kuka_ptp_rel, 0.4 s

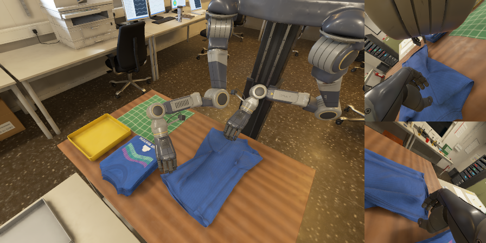R joints -33 32 59 75 15 -86 -82, 526 -113 862, 4 7 -100, 51 85 9, 27, tips 15 26 125, 21 68 125, 4 69 125, -12 69 122, -28 71 109. L joints -29 -29 -41 115 -55 -70 63, 209 -4 867, 9 -1 -100, -99 14 -9, 26, tips 15 -26 125, 21 -67 125, 4 -67 125, -12 -68 122, -27 -71 109. Torso joints 668. Base. Camera 834 195 1514, -57 -46 -68, -63 77 1

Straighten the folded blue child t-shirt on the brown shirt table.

R: PTP_REL {A1 3.27, A2 1.58, A3 -2.16, A4 -6.97, A5 -1.80, A6 2.33, A7 -3.74}
R: GRIP(27.7)
L: PTP_REL {A1 -0.97, A2 0.92, A3 -1.52, A4 -5.53, A5 -1.88, A6 0.56, A7 6.51}
L: GRIP(26.2)
